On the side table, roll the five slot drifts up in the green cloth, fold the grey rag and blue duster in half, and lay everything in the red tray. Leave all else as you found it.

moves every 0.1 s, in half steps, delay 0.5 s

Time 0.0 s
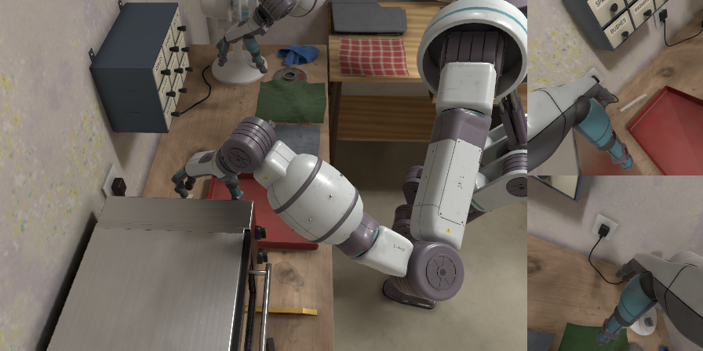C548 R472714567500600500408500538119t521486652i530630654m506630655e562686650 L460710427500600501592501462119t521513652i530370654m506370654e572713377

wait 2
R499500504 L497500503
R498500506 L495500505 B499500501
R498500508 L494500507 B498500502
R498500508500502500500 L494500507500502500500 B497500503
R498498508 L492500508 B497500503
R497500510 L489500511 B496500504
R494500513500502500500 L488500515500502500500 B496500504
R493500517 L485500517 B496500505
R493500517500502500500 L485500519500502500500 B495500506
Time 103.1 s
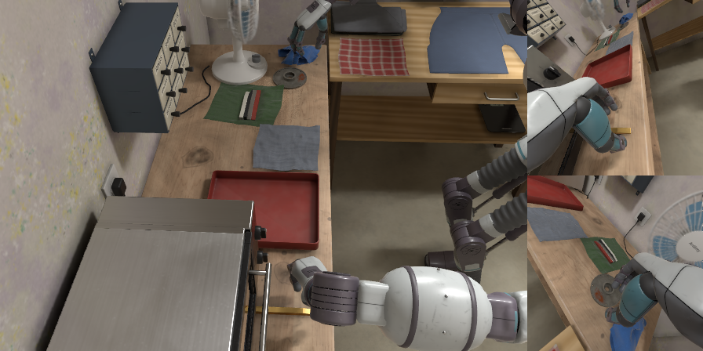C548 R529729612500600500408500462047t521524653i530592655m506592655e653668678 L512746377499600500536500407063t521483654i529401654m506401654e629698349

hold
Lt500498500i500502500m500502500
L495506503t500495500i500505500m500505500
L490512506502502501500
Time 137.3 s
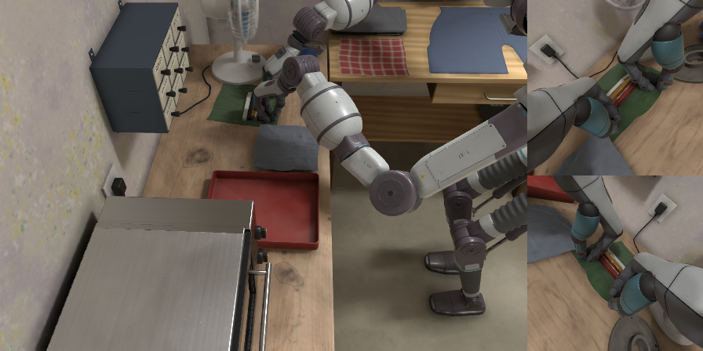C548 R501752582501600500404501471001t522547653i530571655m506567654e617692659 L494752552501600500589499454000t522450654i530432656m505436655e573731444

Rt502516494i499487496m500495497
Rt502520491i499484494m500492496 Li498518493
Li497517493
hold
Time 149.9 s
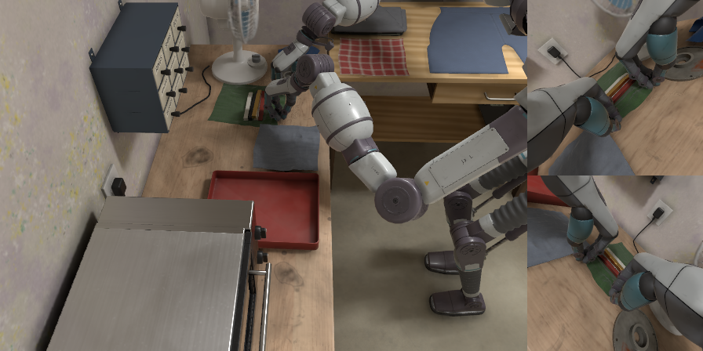C548 R509748581500600500404500471000t521557651i530569655m506560653e623691663 L503750551498600501590502456000t520449653i530435655m506436654e577735440

hold
hold
hold
Rt501506499i500496499m501498499
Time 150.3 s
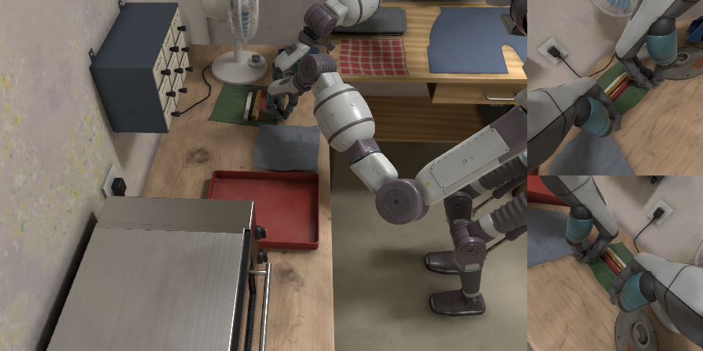C548 R509748581500600500404500471000t522555651i531569654m506562653e623691663 L504750551499600501590502456000t520449653i530435655m506436654e577735440

Rt502513496i500491497m501495498
Rt502518494i499488496m501494497
Rt501509496i499494497m501497498 Lt501498499
Rt500501499i499499499m500500499
Rt500497500i500501500m500501500
Lt501497499
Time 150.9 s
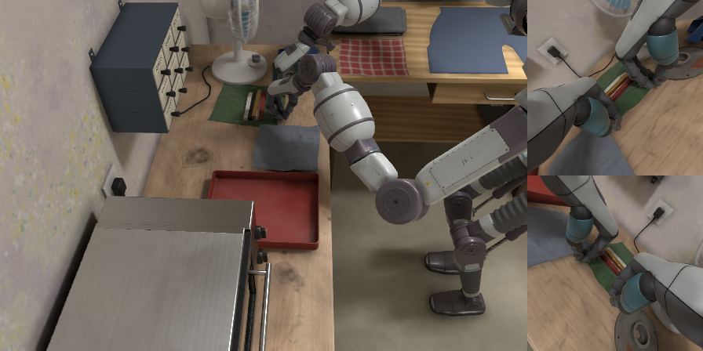C548 R509748581500600500404500471000t521555651i531568654m505563654e623691663 L504750551499600501590502456000t520449653i530435655m506436654e577735440

Rt500496501i500503501m500503501 L498500499t501499500i501500500m500498500
R498500499t500486502i500511501m500510501 L498500501t501508501i501491501m500490501
R494500500t500476502i500518501m499524503 L495498503t501517500i500482501m500484500
R489500501t500476501i500517500m500517500 L493498504t500518500i500483500m500486500
R487500503t500485500m501514499 L490498506499500498500m500489500
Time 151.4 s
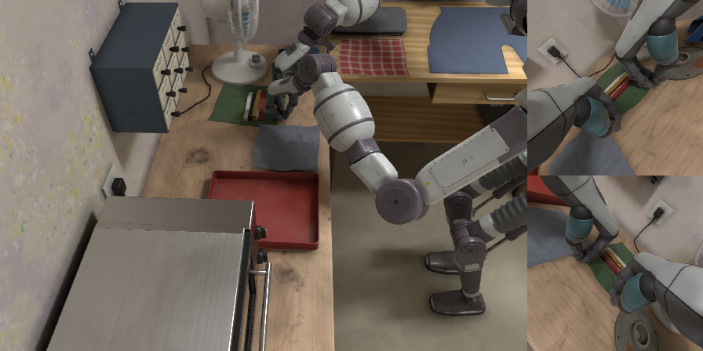C548 R509748581500600500404500471000t521554651i530569654m505564654e623691663 L504750551499600501590502456000t520449653i530435655m506436654e577735440

R487500501 L490498506t500506500i500496499
R489502501e490494497 L490498506t501501500i499499500
R489502501m500501500 L492500506i499500500
R489502501t501500500 L492500506
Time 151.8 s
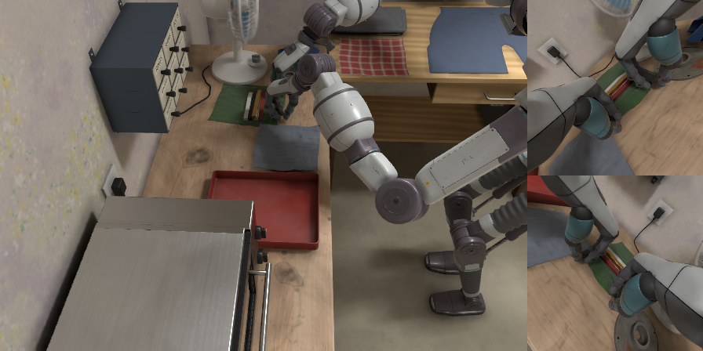C548 R508748581500600500404500471024t521536653i530583656m505580656e622691663 L503750551499600501590502456016t521460653i531423656m506424654e577735441

R489502501t501501500i499499499 L490502506498502499500
R489504501501500498500 L489504503
R489504501 L491504504501500498500
R490506499 L491504504
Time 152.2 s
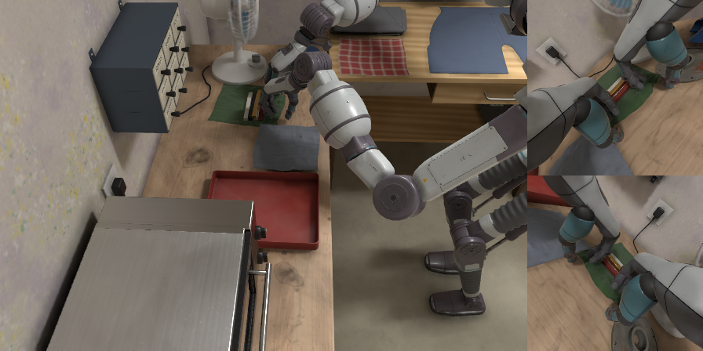C548 R506749581500600500404500471042t521526653i530589655m506589654e620690662 L501750552500600500590500456032t521468653i530416655m506416655e575734443

R489506501 L491504504
R491504502502500499500 L493502504498500499500
R494504500 L495502505
R496502499
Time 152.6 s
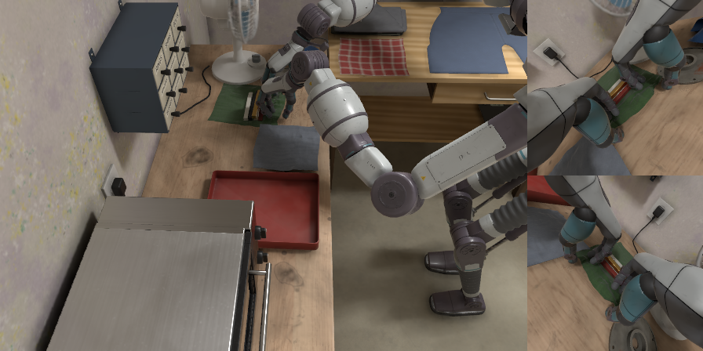C548 R504749582501600500404501471041t521527653i530588654m506589654e618691661 L500750553500600499590499456031t521468653i530416655m506416655e574733445

hold
L500500500
hold
hold
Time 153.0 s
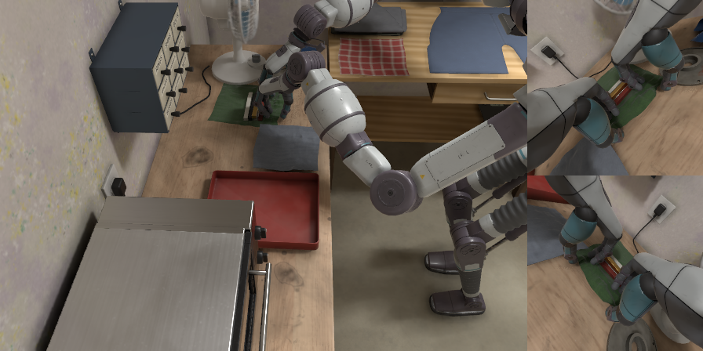C548 R502750582502600501404502471041t521527653i529588654m506589654e617691660 L498751554501600499590498456031t521468653i530416655m506416655e574732446

R499506502 L500504500
R499512502498500499500 L500512500
R500514500 L500514500
R500510500 L500510500
R500510500 L500508500501500498500
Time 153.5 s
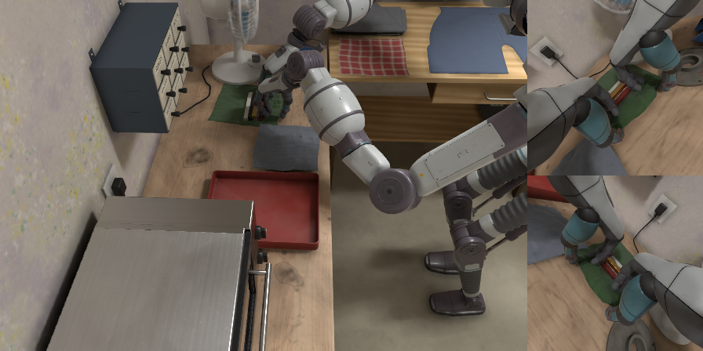C548 R501750582502600501404502471041t521527653i529588654m506589654e617692660 L498751554501600499590498456031t521468653i530416655m506416655e574732446

hold
R500506500
Rm500502501
Ri501501501
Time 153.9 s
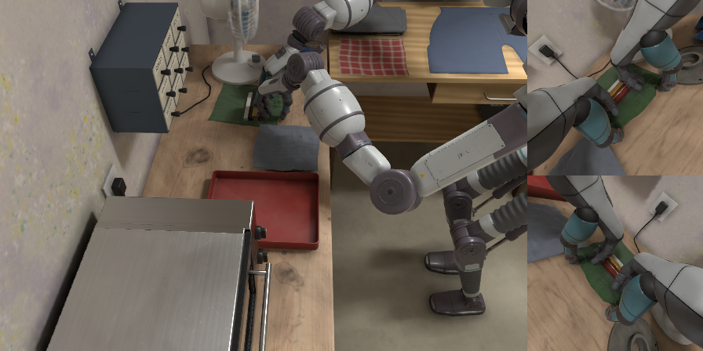C548 R501752582502600500404501471040t521527653i529588654m506588654e617692659 L498752554501600499590499456031t521468653i530416655m506416655e574733446

hold
Li501500500
L500508500
R502508499 L504508499
R507508498 L509508498
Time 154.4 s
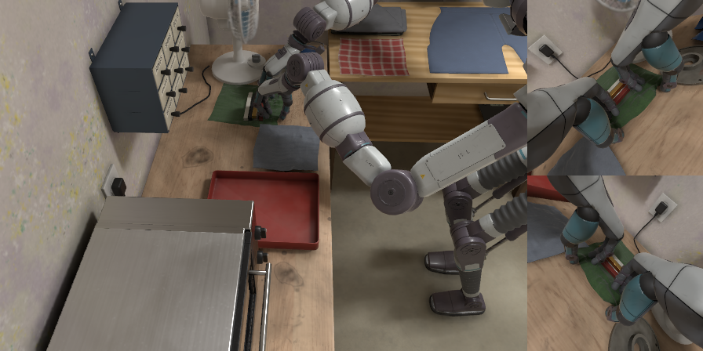C548 R501752582501600500404501471041t521527653i529588654m506588654e617693660 L498752554501600500590499456031t521468653i530416655m506416655e574733446

R514508495m499502500 L513508497
R518508495 L518508496i500502500
R521508493 L522506496
R522508494i500498499m500499499 L522508494
R524508494i500497499 L522508494i500504499
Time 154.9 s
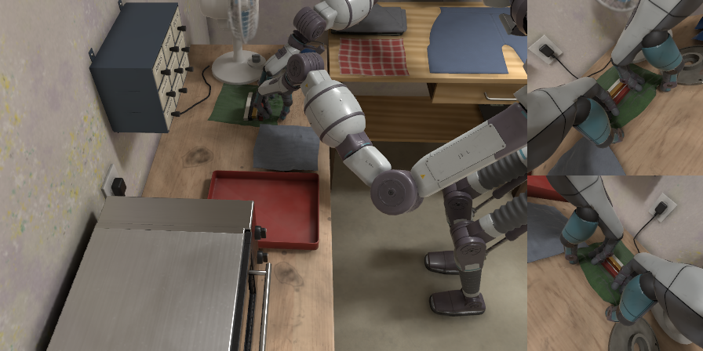C548 R501752582501600500404501471041t521527653i530589655m506589655e617693660 L498753554501600500590499456031t521468653i530416655m506416655e575733446

R524508494m501499500 L524508494
R524506496i500496500 L524508496
R524506496 L524506496
R523506498m500499500 L524506496i499503500
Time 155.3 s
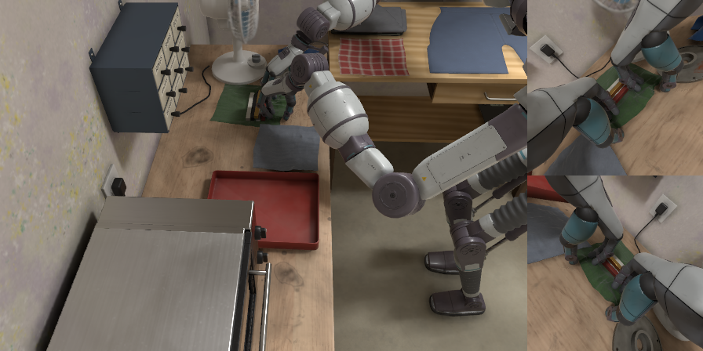C548 R505752581501600500404501471043t521527653i530591655m505591655e620692661 L501752553501600500590499456032t521468653i530415655m506416655e576735444

R523508498i501496500 L523506498
R526508497 L523508498
R525506499 L523508498
R525508499 L525508499m499500500
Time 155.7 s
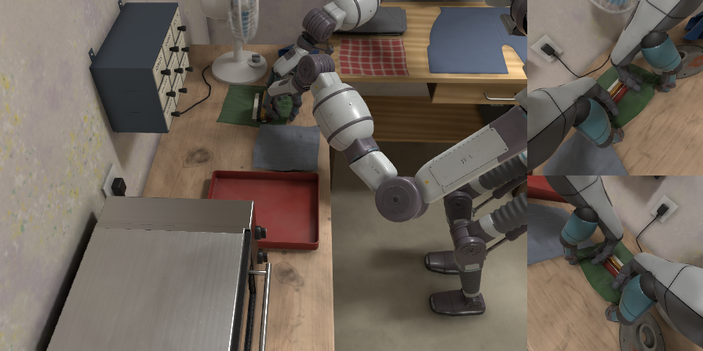C548 R510752580501600500404501471042t521527653i530590655m506589654e623692662 L506753552501600500590499456031t521468653i530416654m506417655e578737442

R523508498i500497499 L525508499
R523508498 L523508498i501501500
R523506498i499497499 L523506498
R525506499 L523508498
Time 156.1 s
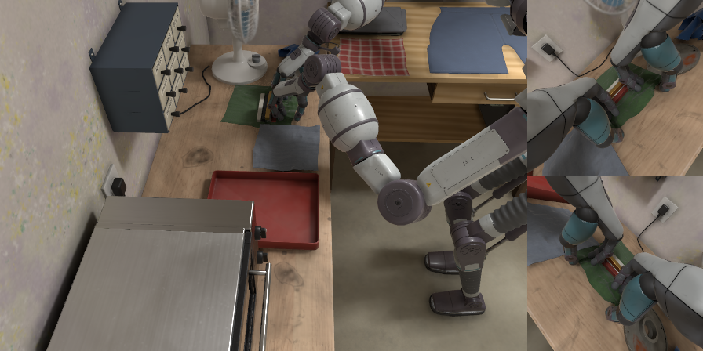C548 R514752579501600500404501471041t521527653i530589655m506589654e625692664 L510753552501600500590499456031t521468653i529417655m506416655e580738441

R525506499 L525508499m501500500
R525506499i500498500 L525508499
R523506500 L523506498
R523506498 L523506498
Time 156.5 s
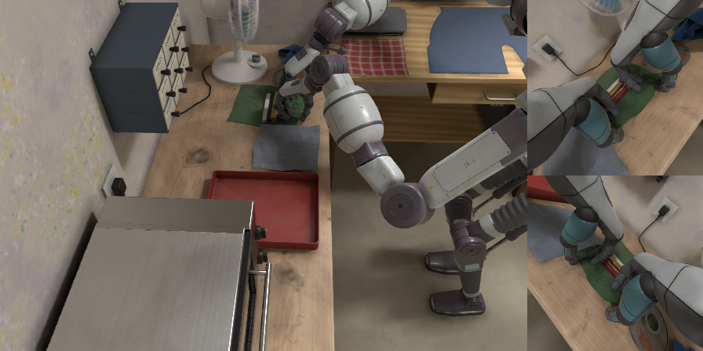C548 R519752579501600500404501471041t521527653i530588654m506589654e628691665 L515753551501600500590499456031t521468653i530417655m505416655e582740440

R523508498 L523506498
R525508499 L523508498
R525506499 L523508498i500501500
R525506499 L525508499
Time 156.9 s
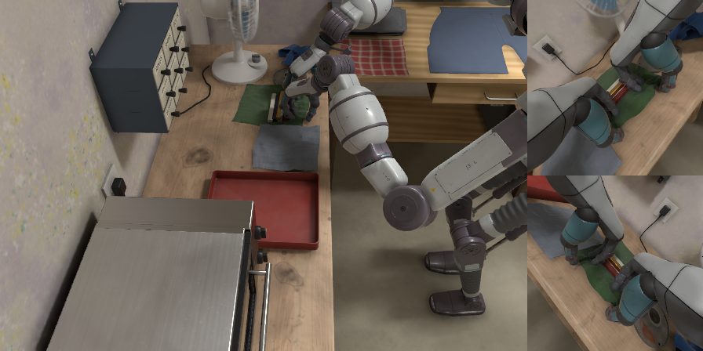C548 R524752578501600500404501471041t521527653i529588654m506588654e631690667 L520752551501600500590499456031t521468653i530417655m506416655e584742439

R523508500i501498500 L523506498i500501499
R519508499 L519508499
R515506500 L515506500
R513508499 L513506499i500502500
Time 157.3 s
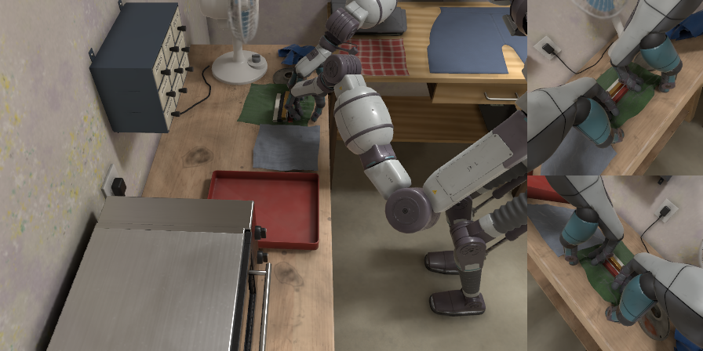C548 R528752578501600500404501471041t521527653i529588654m506589654e634690668 L524752551501600500590499456031t521468653i530416655m506416655e585743438

hold
R506508500
Ri500497500
Li500503500
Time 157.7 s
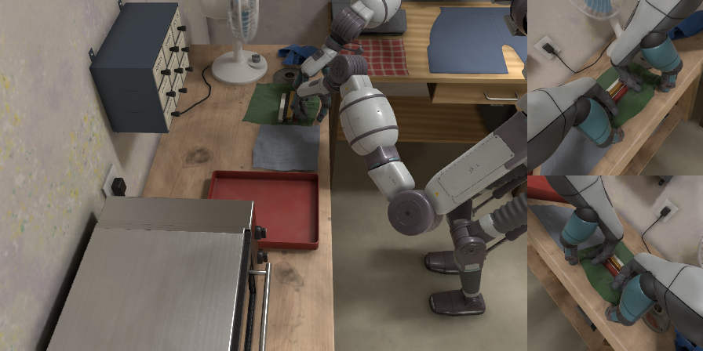C548 R532752578501600500404501471041t521527653i530589655m506589654e636689669 L528753550501600500590499456031t521468653i530416654m506416654e587744438

hold
R502506499501498498500 L502506501498500499500
R502504501500498500500 L502502501499500502500i500504500
R498502499499500502500i500497500 L500502500499502504500
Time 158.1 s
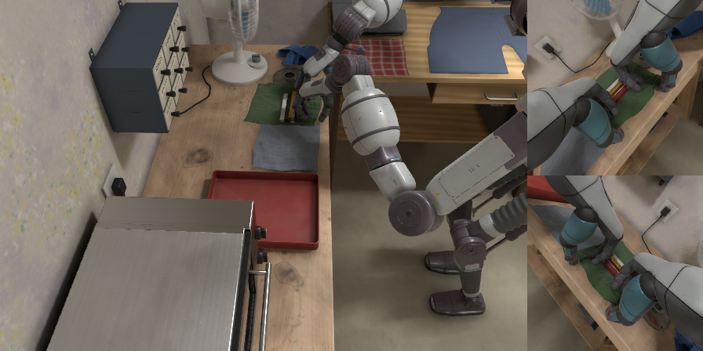C548 R533752578501600500404501471041t521527653i530589655m506589654e637689670 L529752550501600500590499456032t521468653i530415655m506416655e587744438

R494502500499500504500 L494502500501502504500i500503499
R494502500 L492502500
R496504501 L494504500i500500499
Ri500502500 Li500498500
Li500497501
Rt500502500
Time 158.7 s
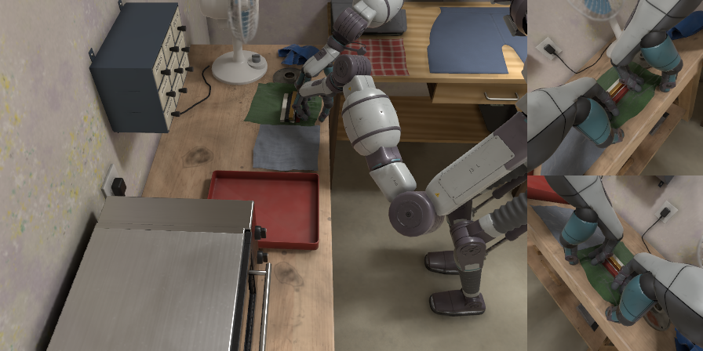C548 R533752578499600499404499471040t521527653i530587655m506589654e638689670 L529752550499600500590501456031t521468653i530418655m506416655e587745437

Rm500501500
R498504501499500502500t499502500
R498506501
L498506499
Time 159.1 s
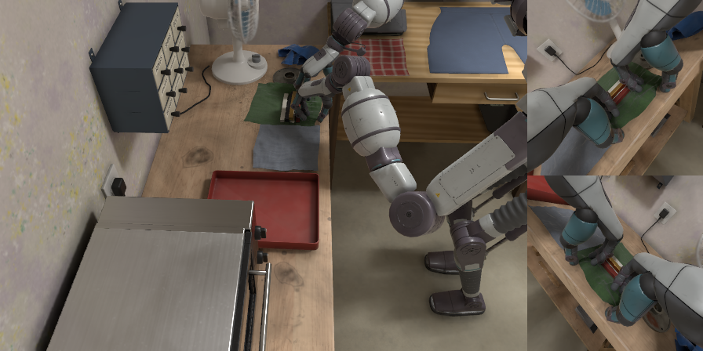C548 R532752578499600499404498471041t522526653i530587655m506588654e637689670 L528753550498600500590502456031t521468653i530418654m506416655e587744437

Rt499503500
hold
Ri500501500 L498508499t499499500
Li500499500
L498508499499500502500
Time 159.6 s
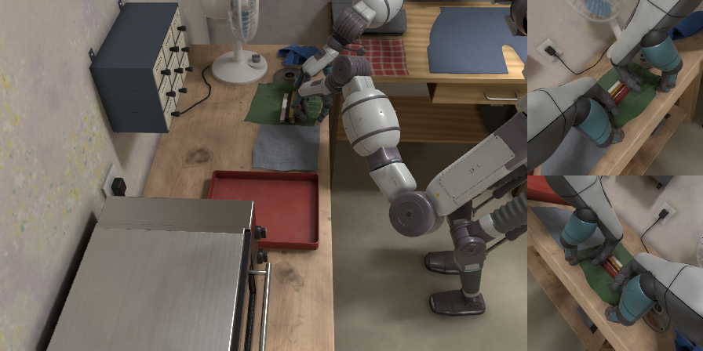C548 R532752578498600499404498471041t522527653i530588655m506589654e638689670 L528753550498600501590502456032t522468653i530417655m506416655e587744437

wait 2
Rt499504500i500497500m500498500 Lt500497500i500503500m500502500
R496506501t500506500i500494500m500495500 L496508501t500495500i500505500m500505500
R494506500i500494500 L494506500i500506500m500505500
R492506500t500506500i500494500m500495500 L492506500t500494500i500506500m500505500
R489508501t500506499i500494499m500495500 L492508500t500494500i500506500m500505500
R489506501t500507499i500494499m500495500 L489508501t500494500i500506500m500505500
